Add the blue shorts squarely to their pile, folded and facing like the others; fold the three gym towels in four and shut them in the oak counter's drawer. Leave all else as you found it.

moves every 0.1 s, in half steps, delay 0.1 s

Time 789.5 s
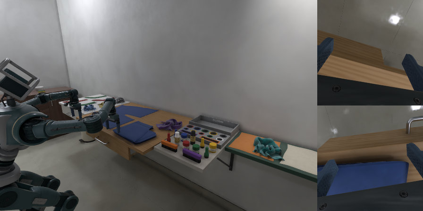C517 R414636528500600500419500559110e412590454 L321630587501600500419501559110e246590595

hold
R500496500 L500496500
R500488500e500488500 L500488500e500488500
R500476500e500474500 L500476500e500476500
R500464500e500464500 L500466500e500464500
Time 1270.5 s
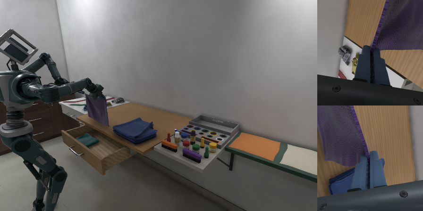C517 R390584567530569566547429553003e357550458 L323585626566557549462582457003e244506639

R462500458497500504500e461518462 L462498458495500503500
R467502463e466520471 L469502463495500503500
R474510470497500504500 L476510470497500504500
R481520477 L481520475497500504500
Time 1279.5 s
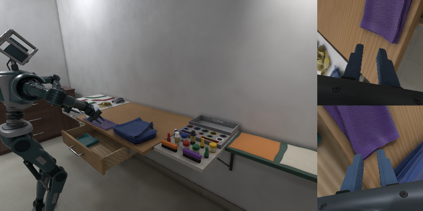C517 R383631561536578551572442538023e362555465 L312627623565560547464579450022e245556653

R481492519498526514500 L480478515496496497500
R476492523498526514500e521502535 L479478517496496497500
R474494524498528512500 L479480519496498497500
R472494526498528512500 L477480519499498496503
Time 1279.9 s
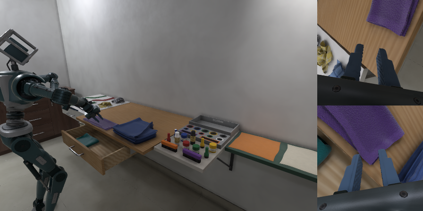C517 R379629565537583542584450523027e365556472 L307622626565560546466578447022e239552656

R469494530498526512500 L477478521499496496500
R467494534498526512504 L474480523496496497500
R464494539498528512500 L474480524496498497500
R464496541496528514500 L472482524496498497500
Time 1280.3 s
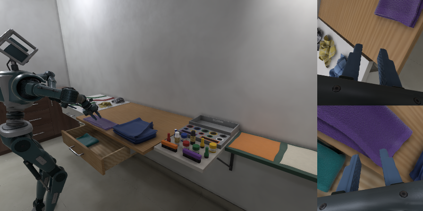C517 R372628572538586533591458505031e370558483 L302618631566559547469577445025e230548659

R461496545496526514500 L472482526496496497500
R461496547498526512500 L472482528496496497500e432498508
R458496550498528512500 L471482530497498495500
R456496554498528512504 L469482530497498495500
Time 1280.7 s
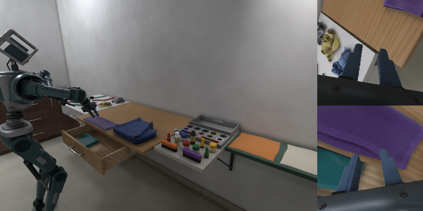C517 R365627581535590525594466489031e373561499 L297614636566559547472577442025e218545661

R453498558498526512500e497508590 L469482532e426496497
R452498562498526512504 L469484534496498497503e414508491
R452496568498526512500 L466486537496496497500
R449498571498528514500 L466486539496496497500
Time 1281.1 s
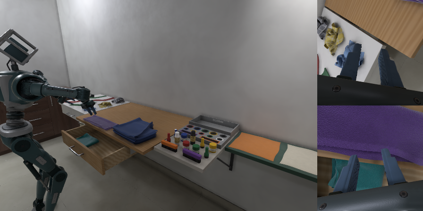C517 R354626595531594516592475468037e373563519 L289610644567558546475576440028e200545660

R449500573498528514500 L466486539497498495500
R448498577498526512500 L466486541497498495500
R446498581498526512500 L463486543496498497500e420510466
R445500585498526512504 L463488545496496497500e420514464
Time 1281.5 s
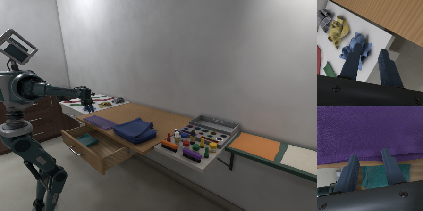C517 R343626612524597508585483450037e366567539 L281607653567558546478575438028e183544656

R446500591498526512500 L465488547496496497500e429520461
R446500591500526512500 L465490547498498498500e435520460
R463500559501518508500 L475494533498498498500
hold
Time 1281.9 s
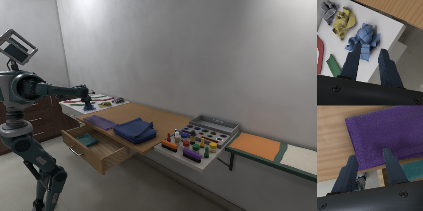C517 R331626630517599503575489435041e353568558 L274605664567558546481574436028e167548648

hold
hold
hold
hold
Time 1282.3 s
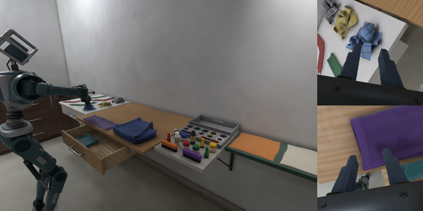C517 R331626631516599503574490434041e351568561 L273604664567557547482574435028e165549646

hold
hold
hold
R498520502496500499497
R495540503494500499500
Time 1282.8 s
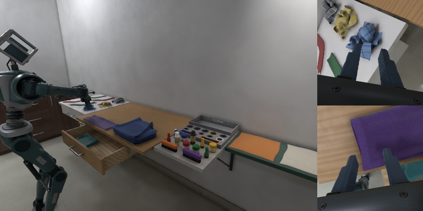C517 R331626631517599503574490434041e351568560 L273604664567557547482574435028e165549646

R491548505494500499500
R493546503496500499497
R494546501496500499500
R493546503494500499500
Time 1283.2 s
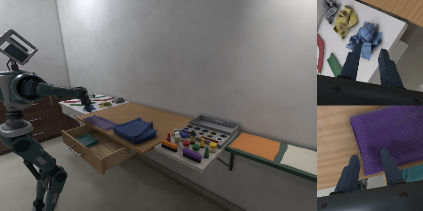C517 R330635632517599499574487434035e347572563 L273604664567557547482574435028e165549646

R492546503494500501500
R493542503496500501500
R496526501
R498510500500500500497
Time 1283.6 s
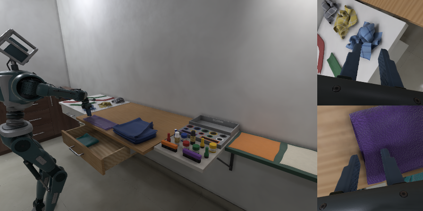C517 R328645632516599495574484435035e342576565 L273604664567557547482574435028e165549646

R500500500
hold
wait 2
R500502500
R500504500
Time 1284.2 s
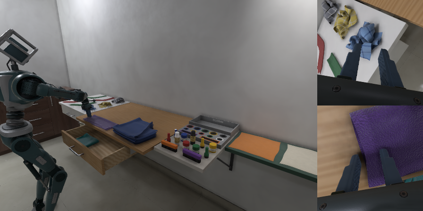C517 R328646632516599495574484435032e342577565 L273604664567557547482574435028e165549646

R500508500
R500508500
R500508500
R500508500500502500500
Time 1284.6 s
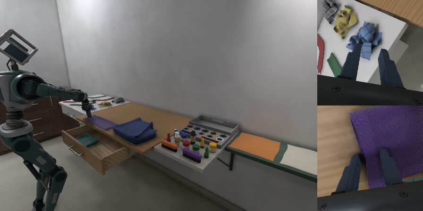C517 R328647632516599495574484435032e341578565 L273604664567557547482574435028e165549646

R498508500
R500508498
R500508498
R500500500
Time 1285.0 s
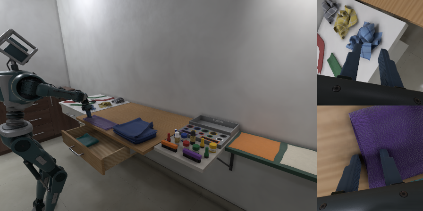C517 R328648632516599495574484434032e341578565 L273604664567557547482574435028e165549646

hold
hold
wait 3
R502502498498500498500
R502502498495498495495
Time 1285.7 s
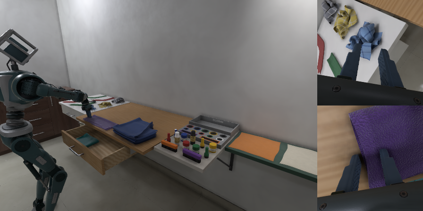C517 R328648632516598495574484434032e341578565 L273604664567557547482574435028e165549646

R503502496495498493500
R505504497495500493492
R505504497495500495500
R507504497495500495495
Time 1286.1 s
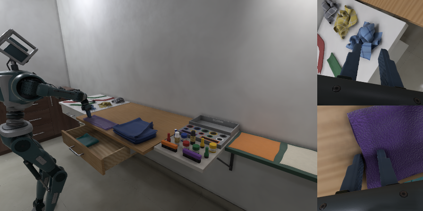C517 R328648632520598492574479436024e339578567 L273604664567557547482574435028e165549646

R507504495
R507502495497502495496
R509502493
R507502495498500498496
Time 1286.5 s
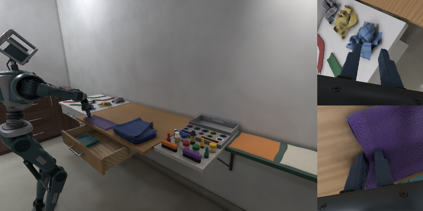C517 R329648631523597489573475436016e338577568 L273604664567557547482574435028e165549646

R507502497
R505500497500500500497
R505500497
R505500497502500502497
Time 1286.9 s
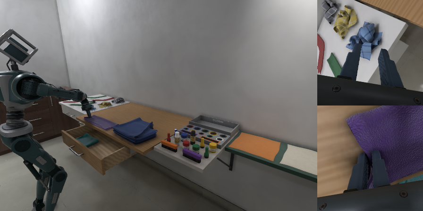C517 R330648631524596488573474436009e338577568 L273604664567557547482574435028e165549646

hold
R502502498502500502503
hold
R502502500500500500497
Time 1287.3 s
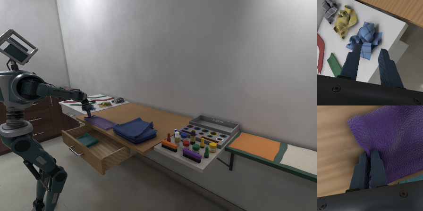C517 R330648630523597489573476436007e340577567 L273604664567557547482574435028e165549646

hold
hold
hold
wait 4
R495502503501500504510
